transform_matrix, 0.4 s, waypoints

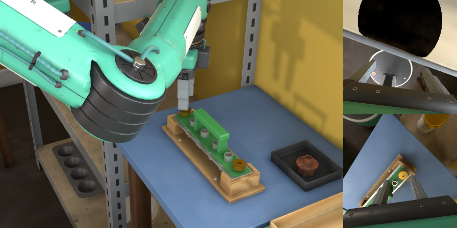R 580 -308 94, 0 0 -100, 77 64 0, 47. L 421 -51 157, 0 0 -100, 0 -100 0, 110. Base. Camera -30 -1025 666, 52 65 -55, 78 -62 0
right matrix: -0.637 0.771 0.001 0.580 0.771 0.637 -0.002 -0.308 -0.002 0.000 -1.000 0.094; gripper: 0.047
left matrix: 1.000 0.000 -0.003 0.421 0.000 -1.000 0.002 -0.051 -0.003 -0.002 -1.000 0.157; gripper: 0.110
base: 0.000 0.000 0.000

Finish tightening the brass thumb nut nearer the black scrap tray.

right matrix: -0.638 0.770 0.001 0.528 0.770 0.638 0.000 -0.387 -0.001 0.001 -1.000 0.131; gripper: 0.063
left matrix: 1.000 0.000 -0.001 0.421 0.000 -1.000 0.001 -0.051 -0.001 -0.001 -1.000 0.157
